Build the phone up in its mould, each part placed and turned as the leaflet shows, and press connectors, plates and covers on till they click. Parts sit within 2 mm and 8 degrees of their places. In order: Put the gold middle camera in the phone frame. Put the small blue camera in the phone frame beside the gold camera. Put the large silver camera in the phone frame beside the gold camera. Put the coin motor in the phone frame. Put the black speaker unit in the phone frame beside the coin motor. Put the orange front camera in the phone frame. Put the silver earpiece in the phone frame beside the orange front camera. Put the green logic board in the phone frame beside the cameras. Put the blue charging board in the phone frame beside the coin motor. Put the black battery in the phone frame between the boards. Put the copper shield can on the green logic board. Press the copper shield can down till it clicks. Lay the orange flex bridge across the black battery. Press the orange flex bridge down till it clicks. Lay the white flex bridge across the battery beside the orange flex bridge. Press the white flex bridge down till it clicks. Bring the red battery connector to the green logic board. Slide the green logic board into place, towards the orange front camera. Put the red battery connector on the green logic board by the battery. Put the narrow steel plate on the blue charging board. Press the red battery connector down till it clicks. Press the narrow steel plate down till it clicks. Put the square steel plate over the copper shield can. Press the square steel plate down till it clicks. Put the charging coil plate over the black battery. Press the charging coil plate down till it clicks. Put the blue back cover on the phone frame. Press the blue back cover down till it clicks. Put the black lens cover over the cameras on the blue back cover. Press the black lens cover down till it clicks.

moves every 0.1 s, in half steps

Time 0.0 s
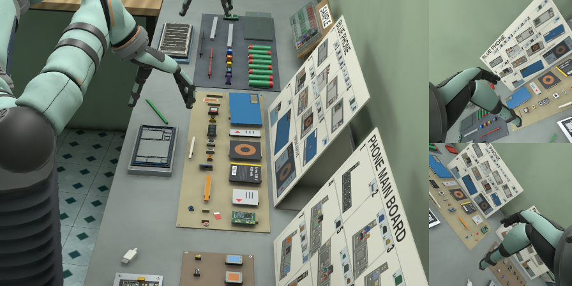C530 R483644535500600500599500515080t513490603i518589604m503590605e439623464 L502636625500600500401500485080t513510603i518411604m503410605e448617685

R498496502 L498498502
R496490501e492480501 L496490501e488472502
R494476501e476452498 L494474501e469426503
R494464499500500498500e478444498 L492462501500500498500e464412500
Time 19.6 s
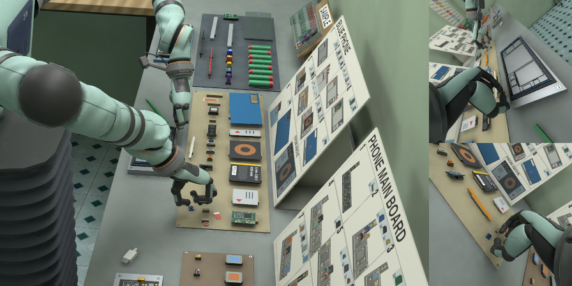C530 R500704540500600500599500517005t515527590i515553591m505537562e445617484 L490702614500600500473500596002t514472590i516451591m505462552e463630701

L468500471500550502500
L475502480500538502500
L482502487500524500500
L491502494500512500500
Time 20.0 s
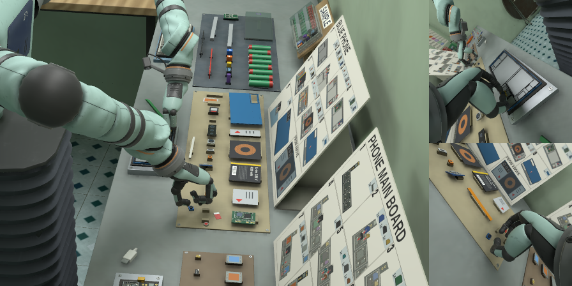C530 R500704540500600500599500517005t515527590i515553591m505537562e445617484 L485703609500600500504500600002t514472590i516451591m505462552e465633697

Lt502495498
hold
hold
hold
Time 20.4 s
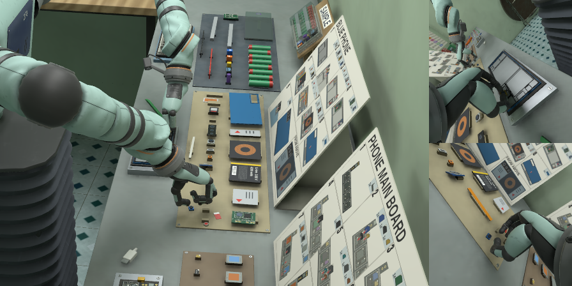C530 R500704540500600500599500517005t515527590i515553591m505537562e445617484 L485703609500600500504500600002t515472590i516451591m505462552e466634696

hold
hold
R497502508500496500500 L496500499499502496500
R494506513500494500500 L494504499499502494500
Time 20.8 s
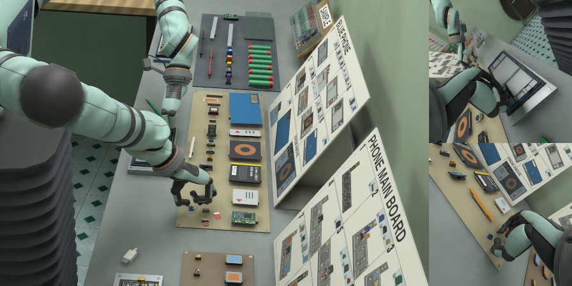C530 R500705541500600500598500519005t515527590i515553591m505537562e446617484 L485703608501600499505501600002t516472590i516451591m505462552e465634697

R494506511500496500500 L496506499499502496500
R496506510502496500500 L498504500
R497510506 L498502500
R497512504 L498502500
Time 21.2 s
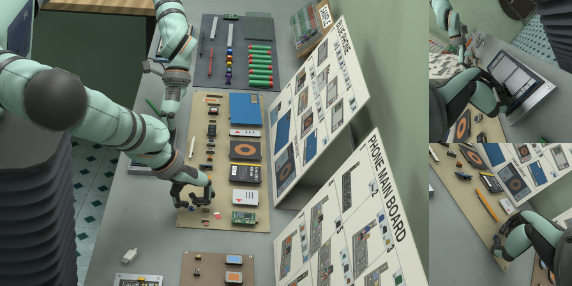C530 R499707542500600500598500521005t515527590i515553591m505537562e447619485 L485704608503600499506501600002t516472590i516451591m505462552e465635697

R498508502
R498502500
hold
hold
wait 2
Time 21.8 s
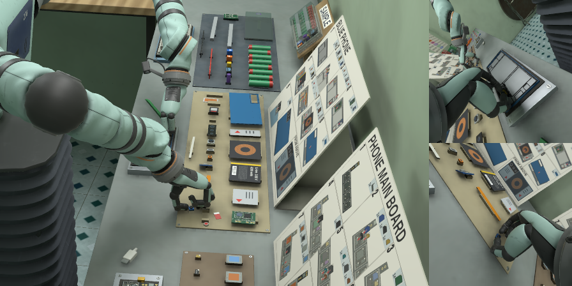C530 R499709542500600500598500521005t515527590i515553591m505537562e447620485 L485705608502600499506501600002t516472590i516452591m505462552e465635697

Rt500505500i500496501 Lt500497499i500502500
Lt500499500i500501500
Rt500505500i500495500 Lt500501500i500499500
Ri501495500 Lt500502500i500498500
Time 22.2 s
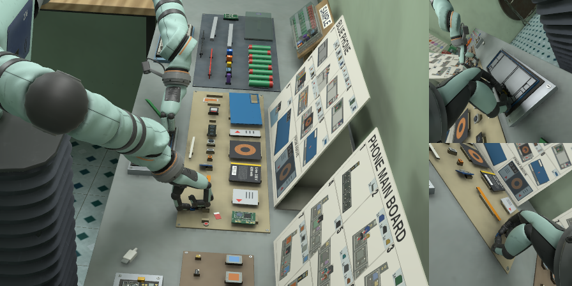C530 R499709542500600500598500521000t515531591i515549592m505537562e447620485 L485705608502600499506501600003t516473591i516451591m505462552e465635697

Rt500499499i500498499
Rt501502498i501496497m500500498 Li500498500
Rm500500497 Li500498500m500501504
Rt501504498i501496498 Lt499500500i499498500m500502506
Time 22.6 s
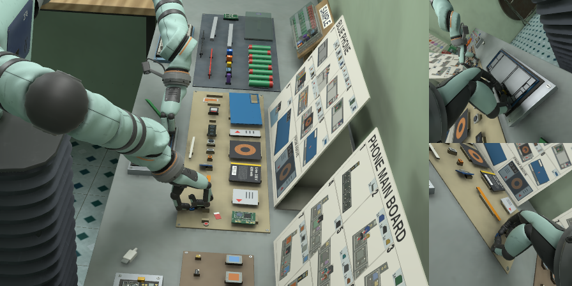C530 R499709542500600500598500521000t515530590i516548591m505537560e447620485 L485705608502600499506501600005t516474591i516449591m505463555e465635697

Rt500505498m500500497 Lm500501506
Lm500500505
Rm500500497 Lm500499504
L498492502m500500502
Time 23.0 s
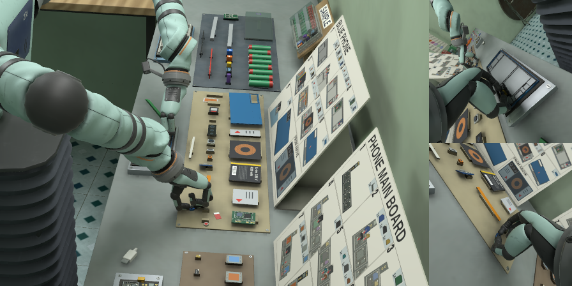C530 R499709542500600500598500521000t515530590i516548592m505537558e447620485 L485705608502600499506501600006t515474591i515448591m505464560e465635697

R498494500 L496484501m500500502
R498486500m500500498 L503478509t500503500i500497500
R498476502 L513478520
R496476510500506500500 L524478538
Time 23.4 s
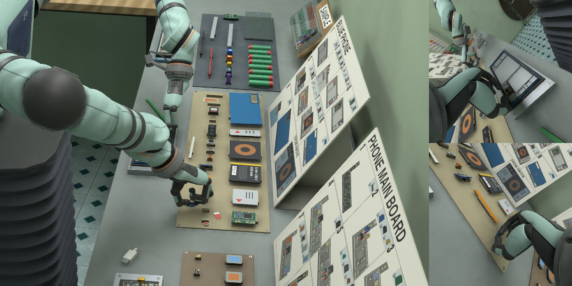C530 R499706542500600501598500520000t514530590i516548592m505537555e446618485 L487701611502600499506501600009t515476591i515445591m505464562e464633699

R493482519500516500500m500501498 L539474559502500500500
R490486537498528500500 L549476575
R485488556498544500500 L554480582500500502500
R483488570500556500500 L557484584
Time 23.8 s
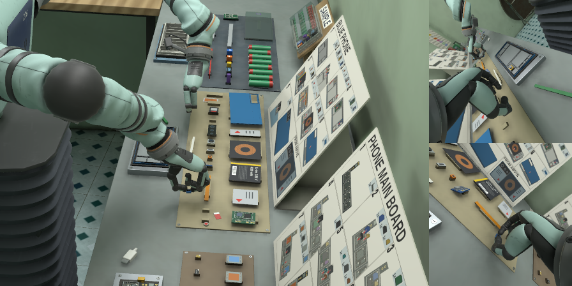C530 R497703552500600500600500493000t514530590i516548592m505538553e453618491 L498696628502600499506501600010t515477591i515445591m505464562e459633706

R480488576500560500500 L557490584502500502500
R479488578498564500500 L554494580e495502505
R479490578500564500500e557496625 L549498573502500500500e500504500
R477492577500564500500e544492629 L539502557502500500500e503508496
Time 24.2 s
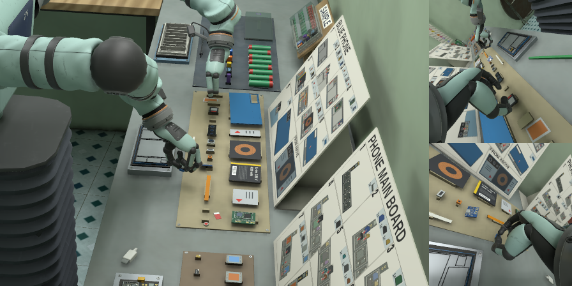C530 R493702569500600501585500447000t514530590i516548592m505538553e466618515 L510696645500600499506501600010t515477591i515445591m505464562e456633709

R478492575498564500500 L524506538
R480492576500564500500 L513504520
R478494575500564502500 L503500507
R478496575500564502500 L498498498
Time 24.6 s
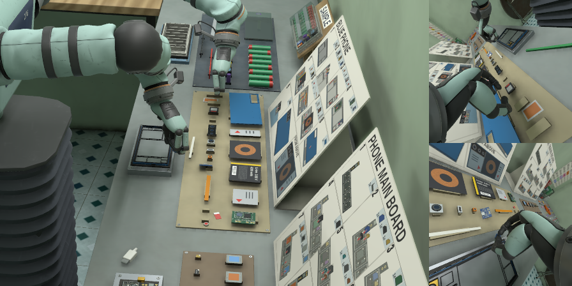C530 R488701586500600500549500413000t514530590i516548592m505538553e471621540 L513697650500600500506500600010t515477591i515445591m505464562e456635708

R478498575500562500500
R478498571500558500500
R482500564500554500500
R486502550502544498500
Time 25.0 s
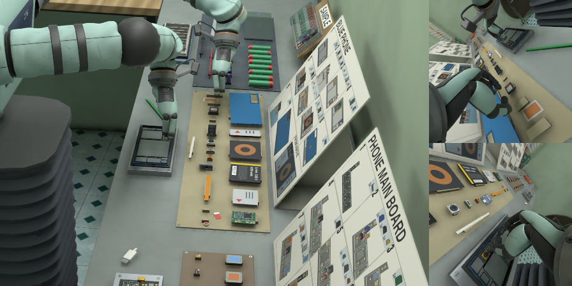C530 R484701602499600499507499400000t514530590i516548592m505538553e469627559 L513697649500600500506500600010t515477591i515445591m505464562e456635708

R490502535502530498500e490528535
R493500517500516500500
R495498503500506500500
hold
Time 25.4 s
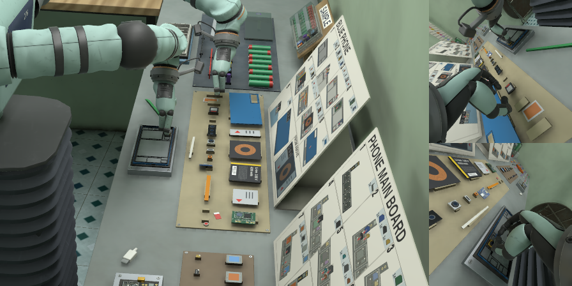C530 R483702605499600499496499400000t514530590i516548592m505538553e468630564 L513697649500600500506500600010t515477591i515445591m505464562e457635708

R498498498502500498500t501505497m500500499
hold
R498496498
R498496498
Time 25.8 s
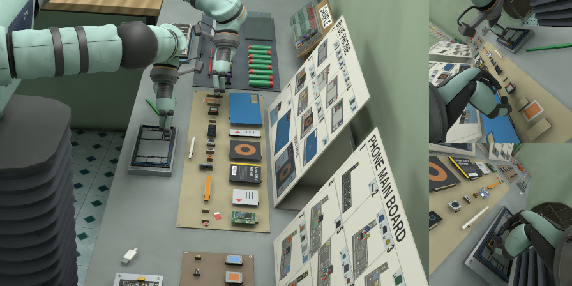C530 R484702605500600500496500400000t515531590i516548592m505538552e468631563 L513697649500600500506500600010t515477591i515445591m505464562e457635708

hold
R499496494
L499496496
hold
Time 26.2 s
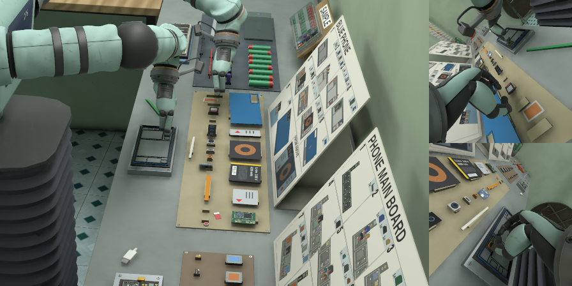C530 R484701605500600500496500400000t515531590i516548592m505538552e468630563 L513697649500600500506500600010t515477591i515445591m505464562e457635708

hold
L496496499
hold
hold
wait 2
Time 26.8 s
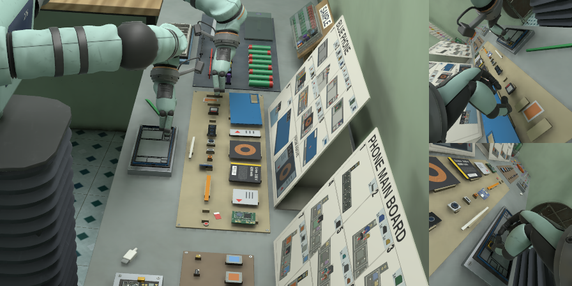C530 R484701605500600500496500400000t515530590i516549592m505538552e468630563 L513697649500600500506500600010t515477591i515445591m505464562e457635708

R496504499
R496508499498502498500
R496508499
R496506499
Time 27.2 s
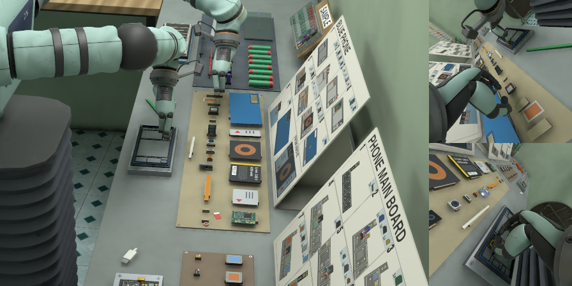C530 R484703605501600499495499400000t515530590i516549592m505538552e468632564 L513697649500600500506500600010t515477591i515445591m505464562e457635708

R498502498
hold
Rt501504498
hold
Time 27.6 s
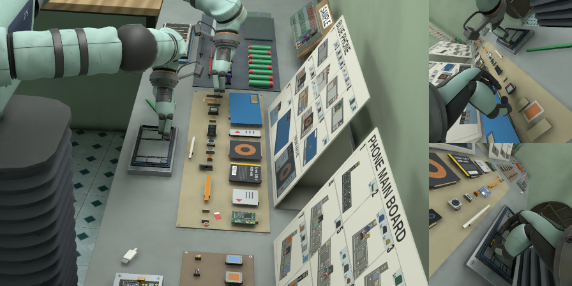C530 R483704605501600499495499400000t515530590i516549592m505538552e468632564 L513697649500600500506500600010t515477591i515445591m505464562e457635708

hold
Rt500502499i500497499
Rt499500500i500499500
R496498497t500499500i500501500
